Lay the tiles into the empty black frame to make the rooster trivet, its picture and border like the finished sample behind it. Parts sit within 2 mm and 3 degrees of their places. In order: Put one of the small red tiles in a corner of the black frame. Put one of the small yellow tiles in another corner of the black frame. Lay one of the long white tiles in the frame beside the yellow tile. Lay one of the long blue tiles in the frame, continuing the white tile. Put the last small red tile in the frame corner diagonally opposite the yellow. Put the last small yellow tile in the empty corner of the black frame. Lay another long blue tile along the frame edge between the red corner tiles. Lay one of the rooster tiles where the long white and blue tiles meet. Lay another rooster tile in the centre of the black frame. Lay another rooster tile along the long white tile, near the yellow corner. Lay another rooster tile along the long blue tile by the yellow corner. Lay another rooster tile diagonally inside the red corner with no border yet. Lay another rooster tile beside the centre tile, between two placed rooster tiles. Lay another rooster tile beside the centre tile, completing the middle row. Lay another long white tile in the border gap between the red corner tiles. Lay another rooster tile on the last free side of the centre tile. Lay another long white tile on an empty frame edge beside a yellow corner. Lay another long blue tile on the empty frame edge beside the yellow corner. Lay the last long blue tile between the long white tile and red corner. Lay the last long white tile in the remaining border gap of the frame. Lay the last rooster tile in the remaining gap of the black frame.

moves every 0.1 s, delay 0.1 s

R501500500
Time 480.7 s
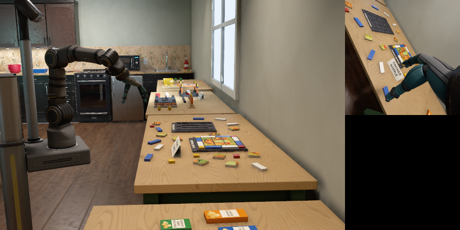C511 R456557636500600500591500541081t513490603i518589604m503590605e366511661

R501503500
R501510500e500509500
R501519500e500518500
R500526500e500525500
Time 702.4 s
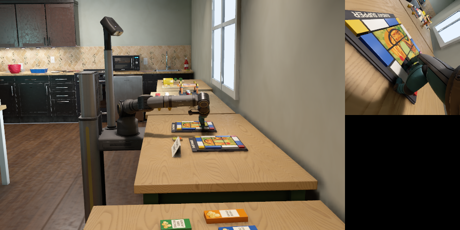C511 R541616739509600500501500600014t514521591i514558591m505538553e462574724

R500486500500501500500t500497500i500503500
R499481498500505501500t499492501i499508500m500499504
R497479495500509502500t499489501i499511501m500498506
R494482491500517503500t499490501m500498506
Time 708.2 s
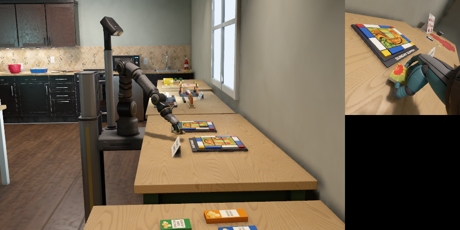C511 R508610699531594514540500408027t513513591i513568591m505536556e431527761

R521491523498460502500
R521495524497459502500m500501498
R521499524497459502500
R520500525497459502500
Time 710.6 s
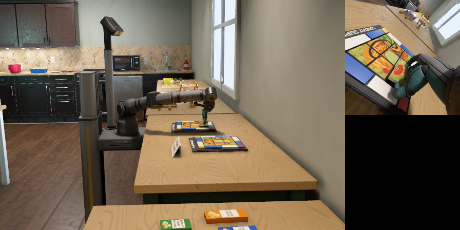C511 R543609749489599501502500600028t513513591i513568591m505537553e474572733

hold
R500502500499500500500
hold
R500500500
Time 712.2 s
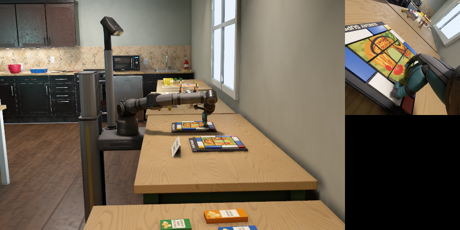C511 R543614749489599500502500600028t513513591i513568591m505537553e474573733

R500501500
hold
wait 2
Rt501503499i501495499
R500500500t500501500i500498500
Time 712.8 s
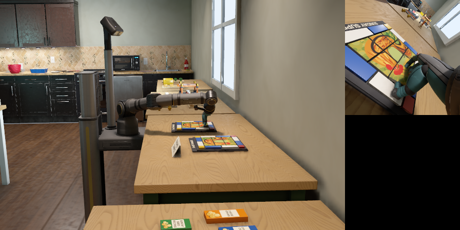C511 R543614749489599500502500600028t513513591i513568591m505537553e474574733

R500499500t500499500i500501500
R500496500t499499500i500501500
R500491500t499498500i500502501
R499485500501501500500t500497501i500502503
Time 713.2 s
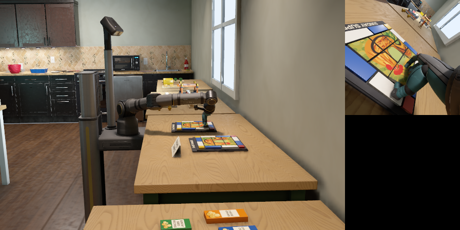C511 R543614749489599500502500600030t513511591i513570592m505537553e474573733

R496481498500505500500t501494505i500506507m500500502e493494495
R491478495500510500500t500491509i500505508m500499505
R484477491500518501500i500505505m500500505
R476477487501525501500i500502502m500500505
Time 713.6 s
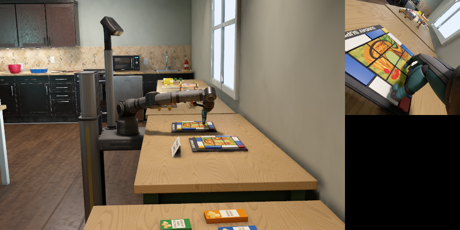C511 R542608749489599500507500600038t513505596i513576598m505537555e471571731

R469480483501533502500m500500505
R465480481501538503500
R464474479502540503500m500500503
R465466478502540502500e432471498
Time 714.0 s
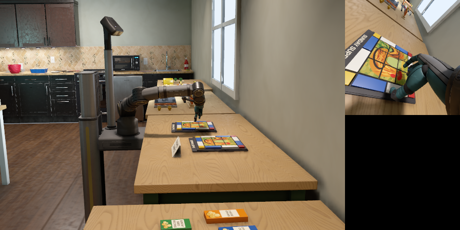C511 R532601743488599505542500591043t513501600i513578600m505537561e452563723

R468461478502538502500
R473461480502534502500
R480470485502526502500
R486482489502518501500
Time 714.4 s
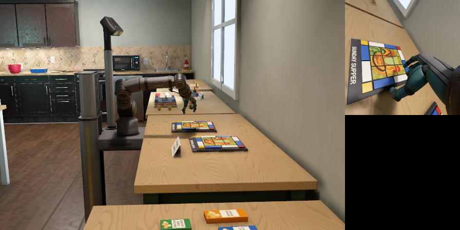C511 R521588736490599512578500562044t513501600i513578600m505537562e430552724

R493492494501510501500
hold
hold
hold
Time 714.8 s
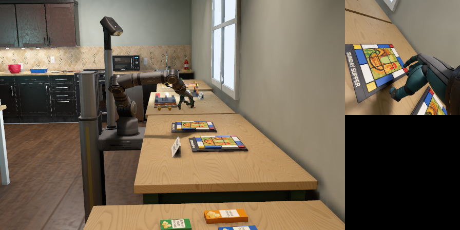C511 R517583734492598515588500548044t513501600i513578600m505537562e424549727

hold
hold
hold
hold
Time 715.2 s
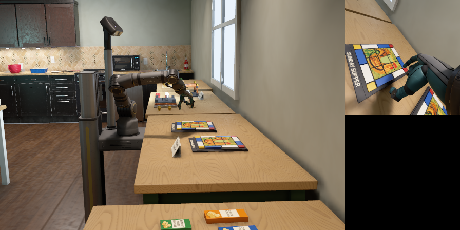C511 R517583734491598515588500548044t513501600i513578600m505537562e424549727

hold
hold
hold
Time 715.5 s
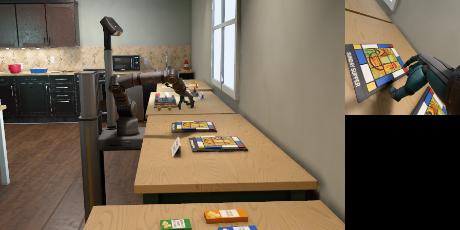C511 R517583733491598515588500548044t513501600i513578600m505537562e424549727

R500500500
hold
hold
hold
hold
R501500500
done
